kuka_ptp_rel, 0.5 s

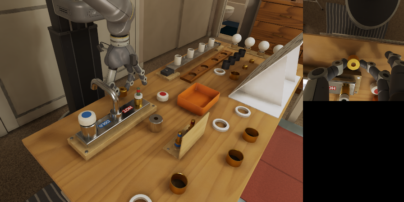R joints 75 65 65 127 -101 66 -70, 455 -136 46, 0 0 -100, -10 99 0, 30, tips 0 -28 175, 30 94 176, 0 25 178, -30 98 175. Torso joints 801. Base. Camera 956 -540 468, -53 61 -60, 73 68 4

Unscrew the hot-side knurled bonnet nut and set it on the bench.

PTP_REL {A1 -0.85, A2 1.86, A3 -1.95, A4 -0.49, A5 -2.50, A6 -0.80, A7 4.43}
GRIP(31.2)
SET_thumb({thumb_x 0.0, thumb_y -21.1, thumb_z 6.9})
SET_middle({middle_x 0.0, middle_y 31.7, middle_z 12.0})
